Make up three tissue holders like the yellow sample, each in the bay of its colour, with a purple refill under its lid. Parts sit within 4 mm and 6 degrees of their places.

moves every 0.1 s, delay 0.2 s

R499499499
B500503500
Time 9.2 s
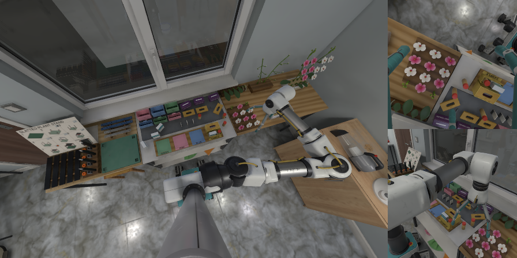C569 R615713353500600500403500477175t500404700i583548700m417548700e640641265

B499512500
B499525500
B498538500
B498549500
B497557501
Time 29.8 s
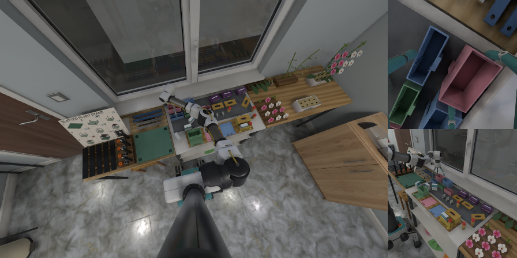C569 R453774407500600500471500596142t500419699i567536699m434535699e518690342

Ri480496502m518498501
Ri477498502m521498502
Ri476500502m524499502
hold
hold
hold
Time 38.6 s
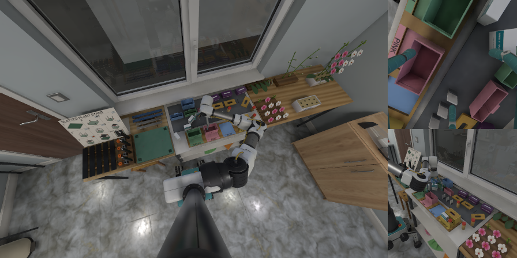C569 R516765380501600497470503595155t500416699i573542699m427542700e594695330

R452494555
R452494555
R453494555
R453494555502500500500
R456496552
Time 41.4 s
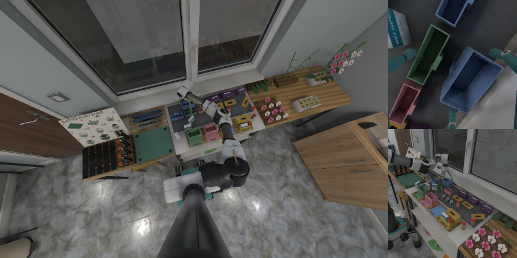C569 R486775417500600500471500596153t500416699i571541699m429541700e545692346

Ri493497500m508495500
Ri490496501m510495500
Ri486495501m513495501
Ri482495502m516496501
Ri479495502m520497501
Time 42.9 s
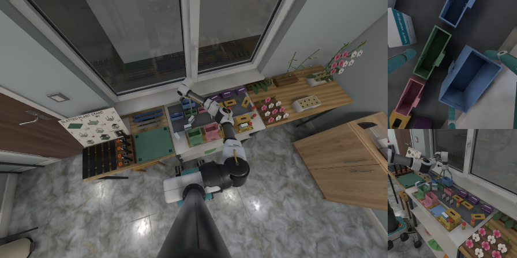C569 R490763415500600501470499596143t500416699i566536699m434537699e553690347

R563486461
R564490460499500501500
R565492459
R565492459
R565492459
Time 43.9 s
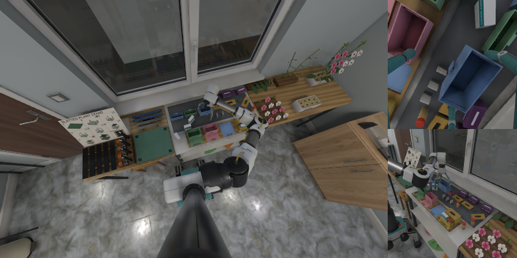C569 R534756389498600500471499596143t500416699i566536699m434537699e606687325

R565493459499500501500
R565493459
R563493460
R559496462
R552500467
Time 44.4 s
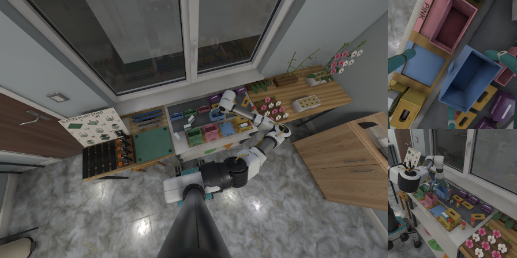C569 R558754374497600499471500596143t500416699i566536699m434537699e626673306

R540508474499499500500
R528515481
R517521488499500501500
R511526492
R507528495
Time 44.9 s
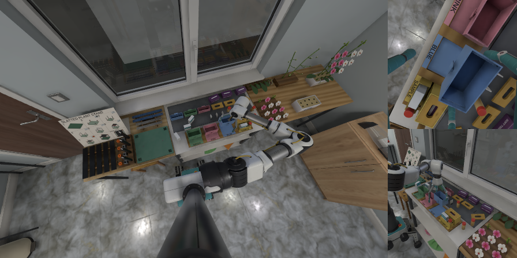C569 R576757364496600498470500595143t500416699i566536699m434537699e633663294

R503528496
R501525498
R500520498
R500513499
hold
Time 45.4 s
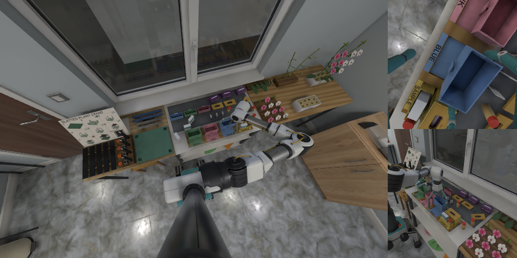C569 R578768363495600498470501595143t500416699i566536699m434537699e633665294

hold
R499499499
hold
hold
R499499499
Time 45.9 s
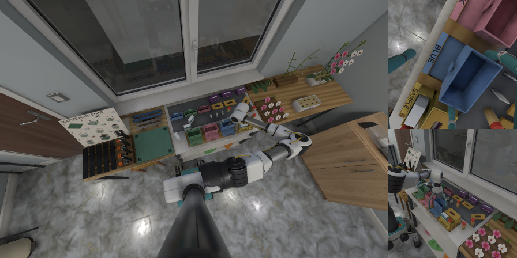C569 R578770363495600498470501596143t500416699i566536699m434537699e633666294

R499501499
R499503499
R499504500
R499505500500499500500
R500506500
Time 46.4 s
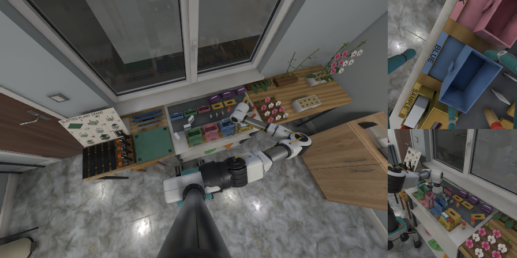C569 R578770363495600498470501596143t500416699i566536699m434537699e633666295

R500505499
R501503499500500500500
R501502499
R500502499500500498500
R498503499501500498500
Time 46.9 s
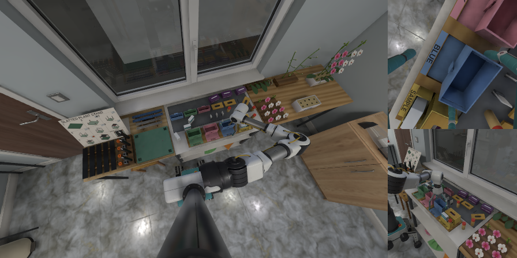C569 R578773363495600498470501595143t500416699i566536699m434537699e632667295

R497503500501500497500
R496503500
R496503500501500497500
R496502499
hold
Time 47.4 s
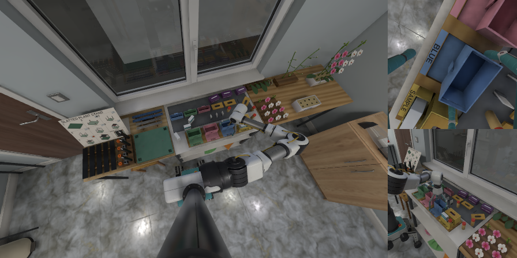C569 R578774363498600498470501595143t500416699i566536699m434536699e632669296

hold
hold
hold
Ri507504500m493504500
Ri508504500m492504500
Ri509505499m492505499
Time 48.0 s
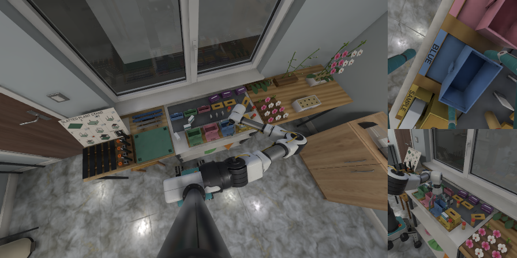C569 R578775363500600499470501595144t500416699i566536699m434537699e631670297

Ri506504499m495503499
R499499499i500502500m500501500
Ri498500501
Ri497499501m502500501
hold
Ri499500500
hold
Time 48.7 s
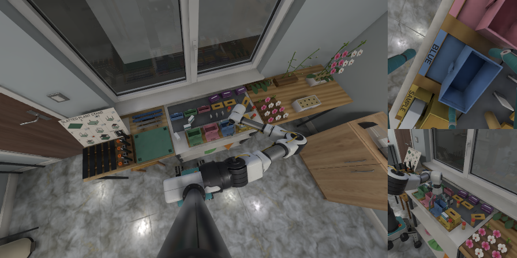C569 R578775363500600499470501595154t500416699i572541700m428542700e631670297

hold
R499489499
R497479499
R486468501
R471464504
R452471508
R437482510
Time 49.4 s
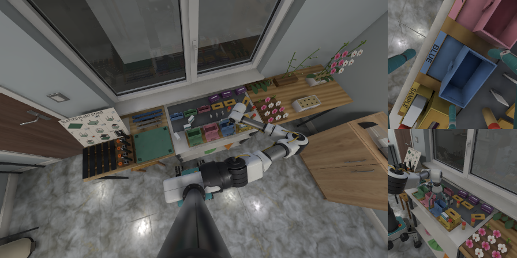C569 R575768364500600499470501595154t500416699i572541700m428542700e631669297

R428492512e469536540
R424497513
R423498513
R422499513
R422499512501500500500
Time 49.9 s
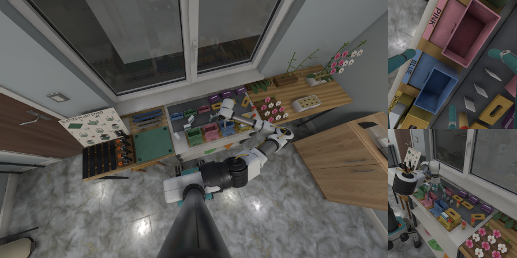C569 R550764368500600499470501595154t500416699i572541700m428542700e620682311

R421499512
R422499512
R421498513
R422499513
R422499513e435515533
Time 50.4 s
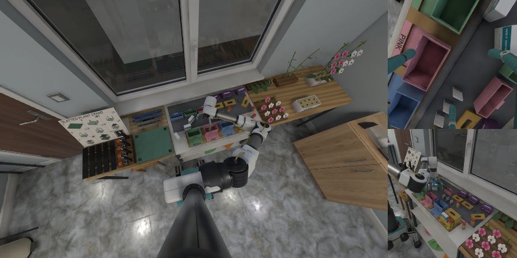C569 R521764373500600499470501595154t500416699i572541700m428542700e599694326

R422499512e434511530
R422499512e432507528
R422499512501500500500
R422499512
R422499512
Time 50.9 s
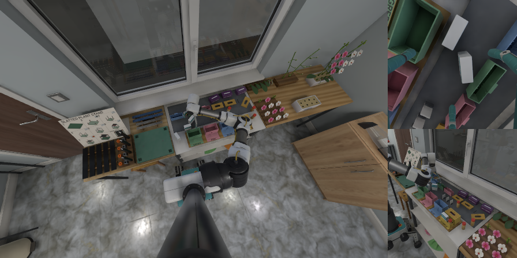C569 R489765378500600499470501595154t500416699i572541700m428542700e574699338

R424501512
R433508510
R445516508
R463520505
R479519503
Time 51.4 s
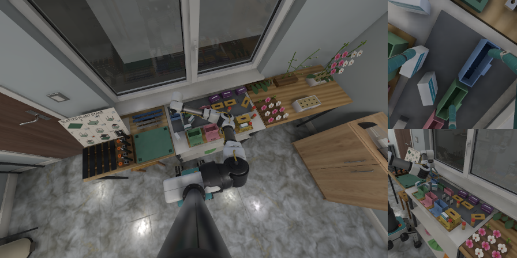C569 R464768383500600499470501595154t500416699i572541700m428542700e548700342

R491514500501500500500
hold
hold
hold
hold
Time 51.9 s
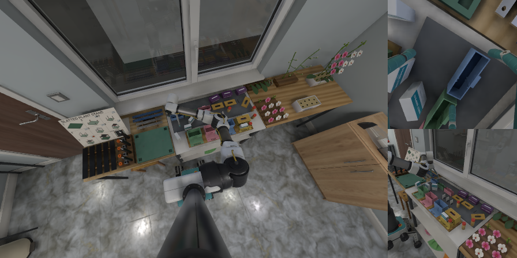C569 R461772383500600500470500595154t500416699i572541700m428542700e542701341

R498504499
R497509498
R497513498500501500500
R498515498
R499515499
R499515499e499503498
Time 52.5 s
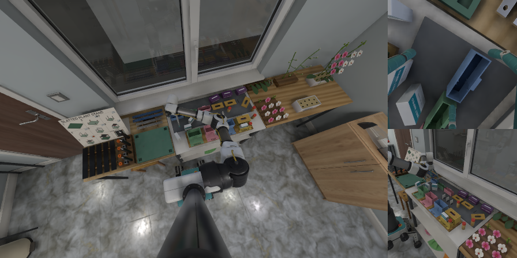C569 R460775383500600500471500596154t500416699i572541700m428542700e541702341

R499512499
R499509499
R499505499
hold
hold
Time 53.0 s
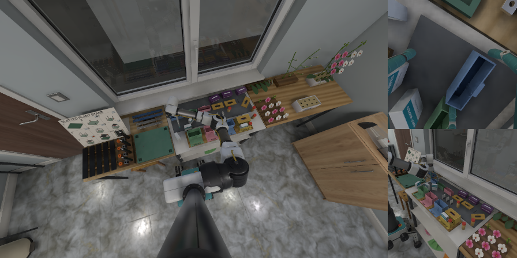C569 R460780383500600500471500596154t500416699i572541700m428542700e541703340

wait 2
Ri494497500m506497500
hold
Ri494497500m506497500
Ri494497500m506497500
Ri492497500m507496500
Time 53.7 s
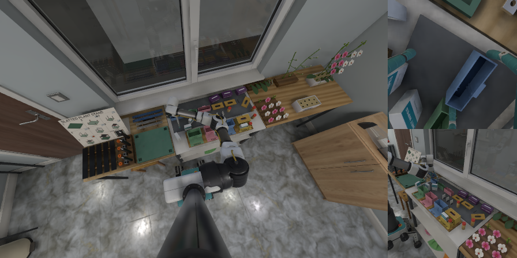C569 R460781383500600500471500596147t500416699i567538699m432539700e541704340

Ri490496501m509495501
Ri487496501m512495501
Ri485497502m515497502
Ri484498502m516499502
Ri483499501m517501501
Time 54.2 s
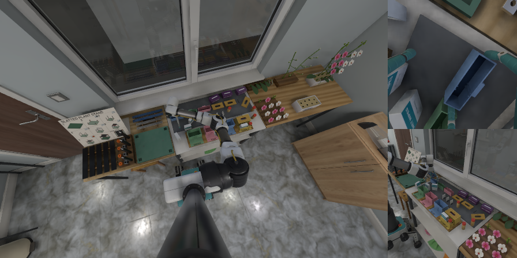C569 R460781383500600500471500596143t500416699i566536699m433535699e541704340

hold
hold
R500489499
R500477499
R502459498
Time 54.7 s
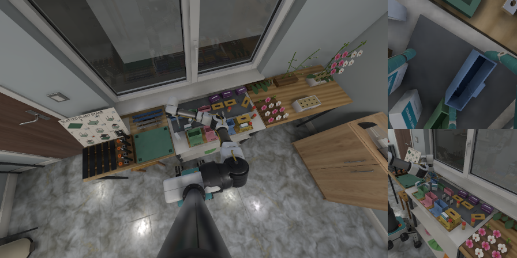C569 R460780383500600500471500596144t500416699i565537699m433539699e541704340

R505446497
R516438493
R528439490e533481510
R545454485e549487504
R560472481
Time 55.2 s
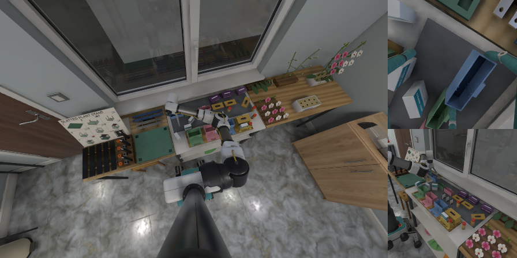C569 R462764382500600500471500596144t500416699i565537699m433539699e547698343

R570487477
R574494476
R575497475
R575498475
R575498475499499499500
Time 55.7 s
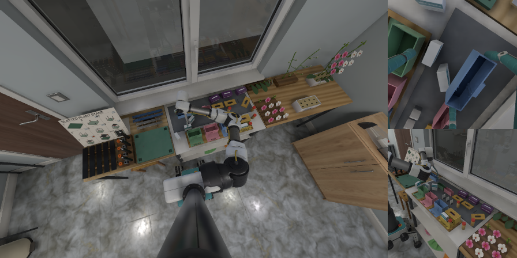C569 R485756376500600500471499596144t500416699i565537699m433539699e572698339

R575498475
R575497475e573481464
R575498475
R575498475
R575498475
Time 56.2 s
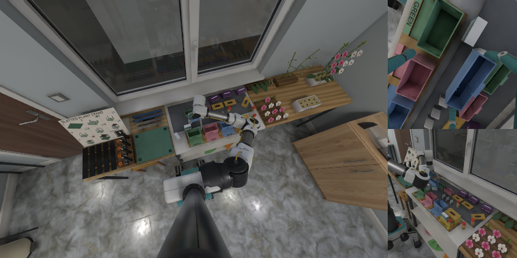C569 R516755366500600500470500595144t500416699i565537699m433539699e599694327

R575498475
R575497475
R575497475
R575497475
R575497476
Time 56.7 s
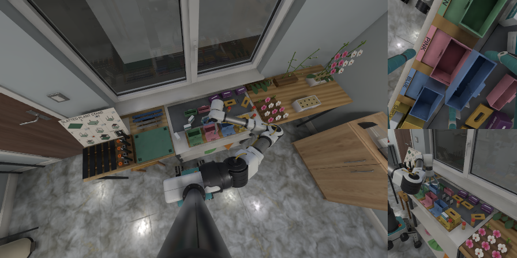C569 R542755359500600500470500595144t500416699i565537699m433539699e622680309

R575497476
R571499477
R565502479
R551509483
R537516488500499500500
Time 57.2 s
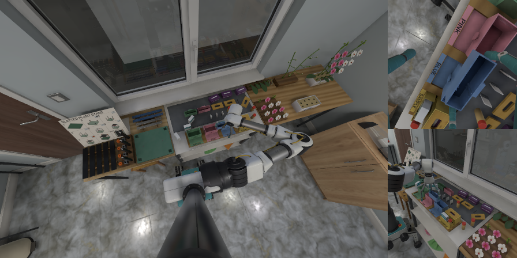C569 R570755351500600500470500595144t500416699i565537699m433539699e636658289

R523523492
R513526495
R506525496
R502521497
R500513498
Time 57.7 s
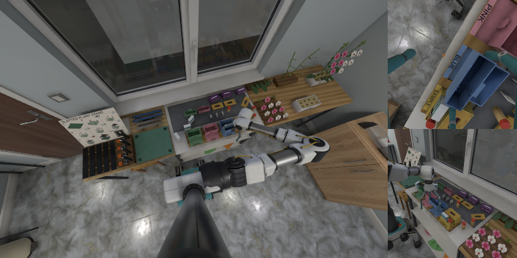C569 R582764347500600499469501595144t500416699i565537699m433539699e637652285

hold
hold
hold
hold
R499499499
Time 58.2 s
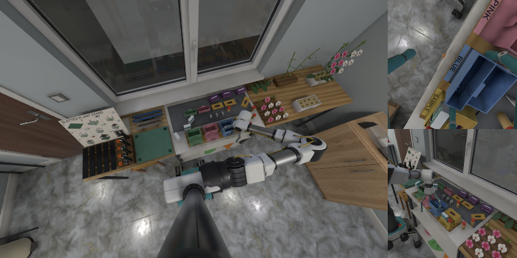C569 R583767347500600499469501595144t500416699i565537699m433539699e637654286

R498501501
R498502502501501500500
R497504504
R497504504
R497505503500501500500
R498505501
R499506500
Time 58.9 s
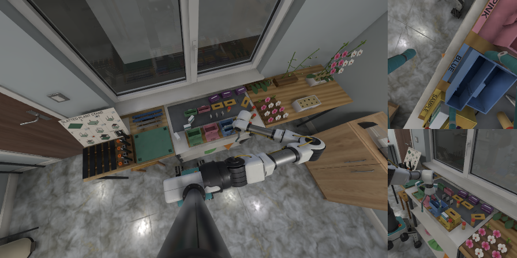C569 R582769348500600500470500595144t500416699i565537699m433539699e637656287

R499506499
R499507499
R499507499
R499507499
R499506499
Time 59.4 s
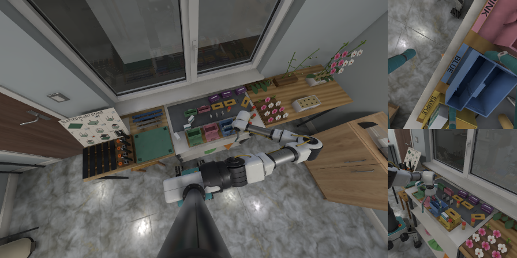C569 R582772349500600499470501596144t500416699i565537699m433539699e636658288

R499506499
R499506499
R499507499
R499507499
R499507499
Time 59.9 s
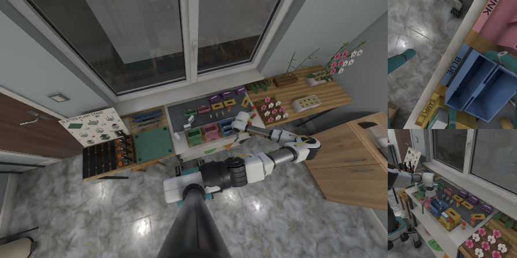C569 R582775349500600499470500596144t500416699i565537699m433539699e636659288

R499506499501500499500
R499506499
R499506499501500498500
R499506499
R499506499
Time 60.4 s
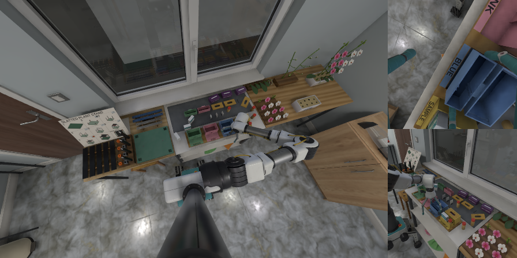C569 R582778349501600500471500596144t500416699i565537699m433539699e636661289

R499504499
R499503499
R499503499500500501500
R499503499
R500504499
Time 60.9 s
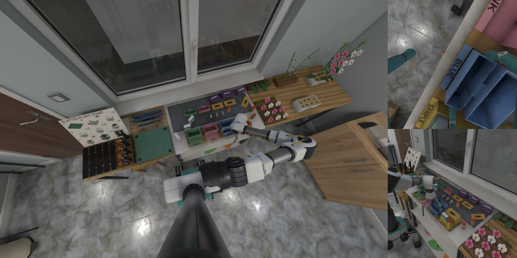C569 R582780349502600500470500596144t500416699i565537699m434539699e635663289

R500504499500500501500
hold
R500501499500500501500
hold
hold
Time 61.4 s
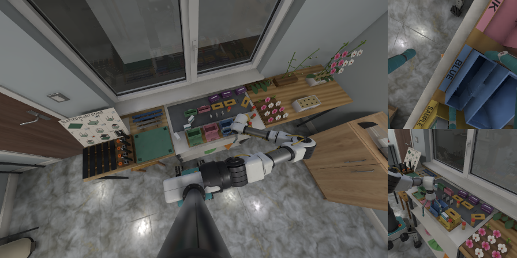C569 R582782349500600500470500596144t500416699i565537699m434539699e635663290

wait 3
Ri505503500m495503500
hold
Ri506503500
Ri505503500m497502500
Ri502502500m499500500
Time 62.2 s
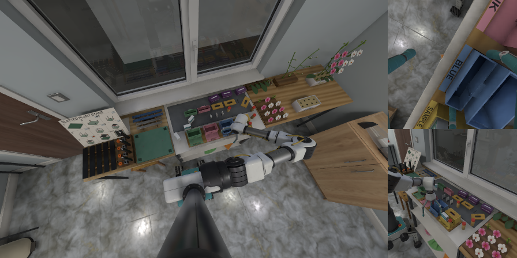C569 R582782349500600500470500596154t500416699i573541699m428542699e635663289

hold
hold
Rm500500501
hold
hold
R499499499
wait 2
R499491499
R499482499
R499468499
R500458499
R500454499
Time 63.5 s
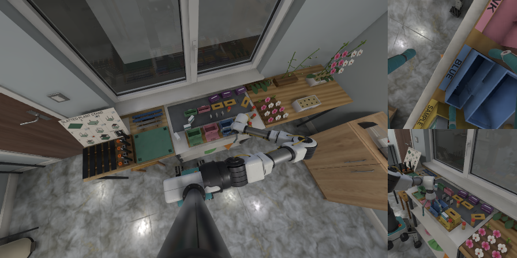C569 R582778349500600500470500596154t500416699i572542699m428542700e636661289

R499456499
R499465498
R499474499
R499484498
hold
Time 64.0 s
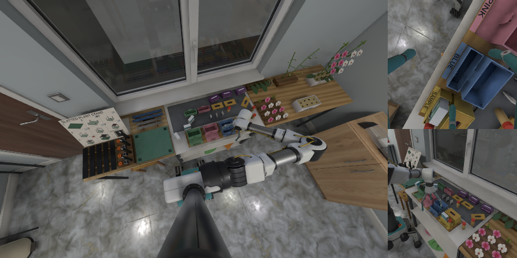C569 R582763349500600500470500596154t500416699i572542699m428542700e637653286

hold
R499498499
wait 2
B500498500
B500491501
B500481502
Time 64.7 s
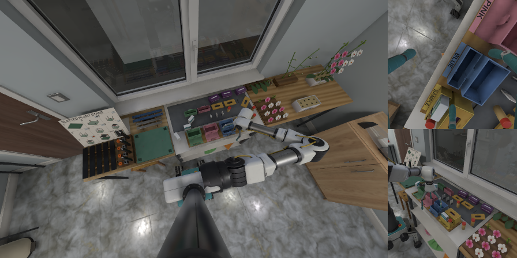C569 R582762349500600500470500596154t500416699i572542699m428542700e638652285

B501471503
B501461504
B501453506
B501447506
B502442507
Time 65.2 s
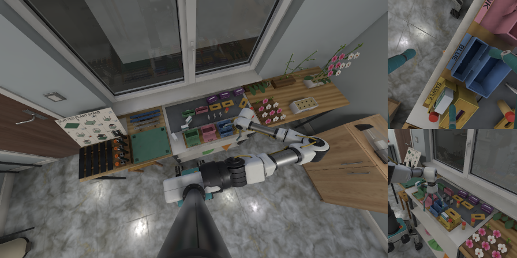C569 R585761349500600500470500596154t500416699i572542699m428542700e644652287

B502439507
B502437507
B501437507
B502437507
B502440507
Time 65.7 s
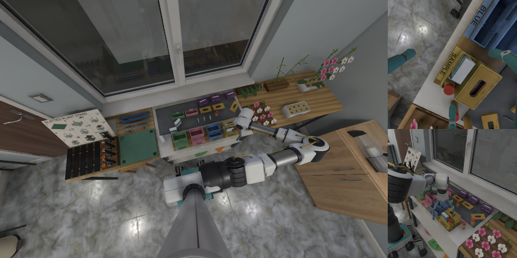C569 R584762349500600500470500596154t500416699i572542699m428542700e641652286

B502445506
B501451506
B501459505
B500467504
B500477502
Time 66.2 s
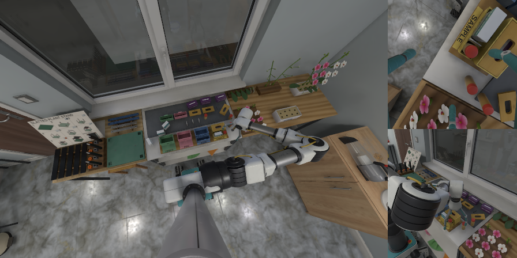C569 R581762348499600500470500596154t500416699i572542699m428542700e635652285

B500487501
hold
hold
hold
hold
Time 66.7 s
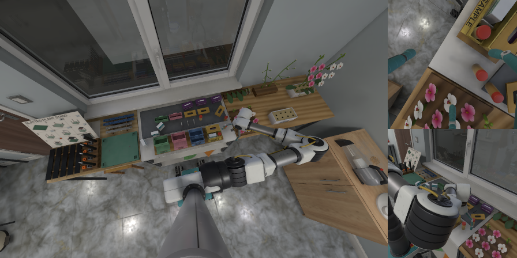C569 R580761348500600500470500596154t500416699i572542699m428542700e635652285

hold
hold
hold
hold
hold
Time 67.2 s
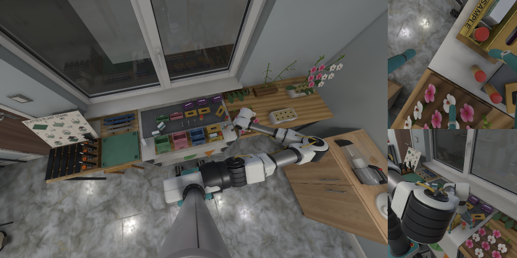C569 R582762349500600500470500596154t500416699i572542699m428542700e637652285

hold
R498490499
R493482500
R477481503
R458487506
